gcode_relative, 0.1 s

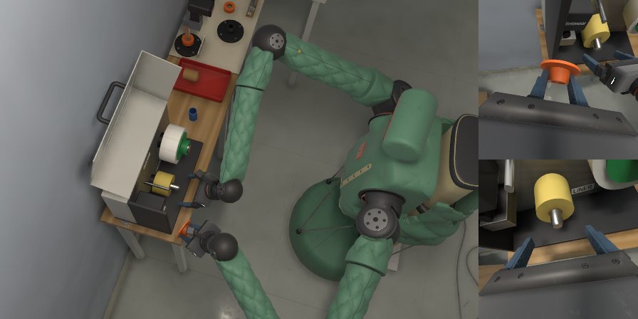R 739 247 72, 73 -4 -68, -6 -100 0, 100. L 689 408 137, 61 -26 -74, -39 -92 0, 37. Base. Camera 538 778 1768, 3 -38 -93, -97 -22 6

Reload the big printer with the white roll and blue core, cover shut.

T1 G91 G1 X12.8 Y-0.5 Z-3.1
T2 G91 G1 X0.0 Y0.0 Z0.0 A0.0 B0.0 C0.0 S26.7
